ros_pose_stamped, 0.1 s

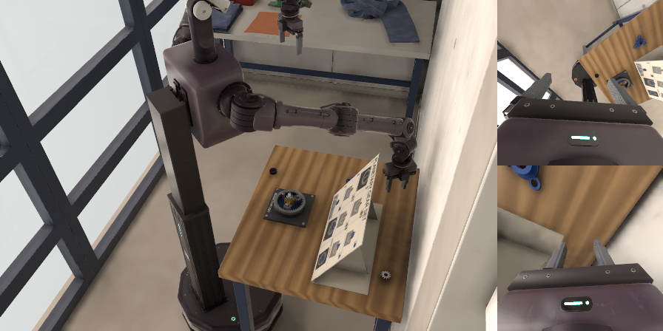R 598 -394 85, -1 0 -100, 96 -30 -1, 52. L 486 164 480, 0 0 -100, 0 -100 0, 110. Base. Camera -434 -1274 1428, 31 66 -68, 87 -49 -7
right_pose: {position: {x: 0.5979, y: -0.3936, z: 0.0849}, orientation: {x: -0.805, y: -0.593, z: 0.004, w: 0.003}}
right_gripper: {position: 0.0524}
left_pose: {position: {x: 0.4862, y: 0.1635, z: 0.4798}, orientation: {x: -1.000, y: 0.000, z: 0.001, w: 0.000}}
left_gripper: {position: 0.1100}
base: {forward: 0.0000, left: 0.0000, turn_left: 0.000}

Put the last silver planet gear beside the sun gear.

right_pose: {position: {x: 0.5583, y: -0.4333, z: 0.0803}, orientation: {x: -0.803, y: -0.596, z: 0.000, w: 0.002}}
left_pose: {position: {x: 0.4850, y: 0.1617, z: 0.4805}, orientation: {x: -1.000, y: 0.000, z: 0.001, w: 0.001}}
